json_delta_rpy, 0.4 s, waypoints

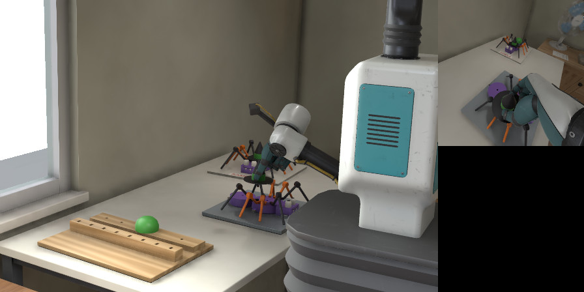R 427 -418 124, 43 9 -90, 19 -98 -1, 18, tips 15 24 124, 15 69 125, 7 45 63, -10 42 56, -22 41 51. Base. Camera -298 1294 663, 43 -87 -24, -89 -45 3

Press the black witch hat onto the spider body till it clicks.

{"arm": {"position": {"x": -10.8, "y": -48.9, "z": -40.7}, "rotation": {"roll": -0.1, "pitch": 0.4, "yaw": -14.6}, "grip": 0.03, "thumb": {"thumb_x": 0.9, "thumb_y": 11.9, "thumb_z": -2.7}, "index": {"index_x": 2.3, "index_y": -12.7, "index_z": -2.7}, "middle": {"middle_x": 0.0, "middle_y": 0.0, "middle_z": -0.1}, "ring": {"ring_x": -0.2, "ring_y": 0.2, "ring_z": -0.2}, "little": {"little_x": 0.5, "little_y": 0.0, "little_z": -0.1}}, "base": {"forward": 0.0, "left": -0.1, "turn_left": 0.0}}
